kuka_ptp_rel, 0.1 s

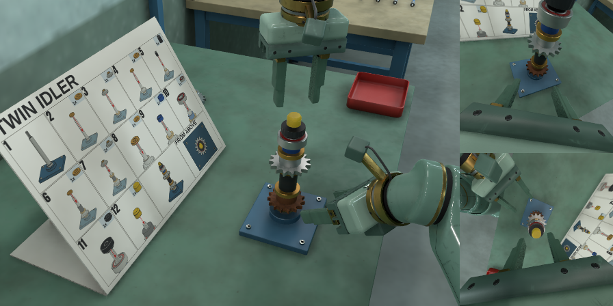R joints 116 17 -96 86 -109 109 -76, 507 -44 251, 0 0 -100, 94 34 0, 44. L joints 30 25 -46 129 48 -86 -139, 446 15 90, 54 -54 -65, -71 -70 0, 64. Torso joints 288. Base. Camera 529 591 610, 10 -80 -60, -99 -12 0

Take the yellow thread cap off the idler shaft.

R: PTP_REL {A1 -0.20, A2 -0.02, A3 -0.06, A4 0.00, A5 -0.09, A6 -0.18, A7 0.09}
